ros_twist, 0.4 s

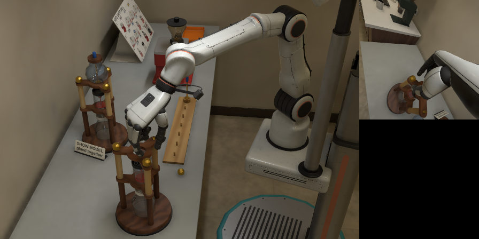R 411 535 361, 0 1 -100, 53 85 1, 22, tips 21 36 177, 22 97 178, 9 62 106, -14 58 94, -30 56 84. Base. Camera -103 1466 1244, 32 -74 -59, -92 -40 -1

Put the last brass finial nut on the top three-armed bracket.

twist: {linear: {x: -0.046, y: -0.219, z: 0.001}, angular: {x: 0.00, y: 0.04, z: 0.21}}
gripper: {position: 0.022}
thumb: {thumb_x: 0.000, thumb_y: 0.000, thumb_z: 0.000}
index: {index_x: 0.000, index_y: 0.000, index_z: 0.000}
middle: {middle_x: 0.000, middle_y: 0.000, middle_z: 0.000}
ring: {ring_x: 0.000, ring_y: 0.000, ring_z: 0.000}
little: {little_x: 0.000, little_y: 0.000, little_z: 0.000}
cmd_vel: {linear: {x: 0.000, y: 0.000}, angular: {z: 0.000}}
